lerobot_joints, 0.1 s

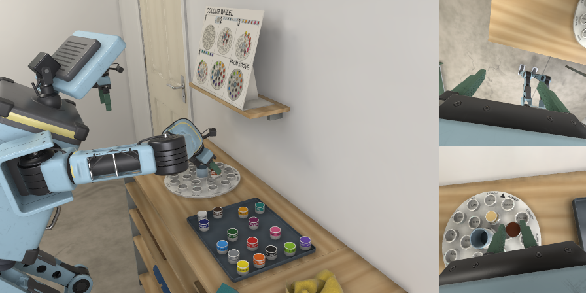R joints 127 28 -105 98 -120 62 71, 636 -93 77, 58 10 -81, 18 -98 0, 31. L joints 155 74 -89 124 -61 112 -124, 348 346 264, 0 0 -100, 0 -100 0, 110. Torso joints 364. Base. Camera 100 -1290 717, 39 83 -39, 90 -44 -4
{"right_j1.pos": 127.4, "right_j2.pos": 28.2, "right_j3.pos": -104.7, "right_j4.pos": 98.1, "right_j5.pos": -120.2, "right_j6.pos": 62.1, "right_j7.pos": 70.8, "right_grip.pos": 28, "left_j1.pos": 154.8, "left_j2.pos": 74.0, "left_j3.pos": -89.1, "left_j4.pos": 124.4, "left_j5.pos": -61.3, "left_j6.pos": 112.0, "left_j7.pos": -123.9, "left_grip.pos": 100, "t1.pos": 364.1, "forward.pos": 0.0, "left.pos": 0.0, "turn_left.pos": 0.0}

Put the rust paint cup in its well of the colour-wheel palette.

{"right_j1.pos": 125.7, "right_j2.pos": 25.2, "right_j3.pos": -104.6, "right_j4.pos": 97.2, "right_j5.pos": -122.0, "right_j6.pos": 62.2, "right_j7.pos": 72.3, "right_grip.pos": 0, "left_j1.pos": 154.9, "left_j2.pos": 74.0, "left_j3.pos": -89.1, "left_j4.pos": 124.4, "left_j5.pos": -61.3, "left_j6.pos": 111.9, "left_j7.pos": -123.8, "left_grip.pos": 100, "t1.pos": 364.0, "forward.pos": 0.0, "left.pos": 0.0, "turn_left.pos": 0.0}
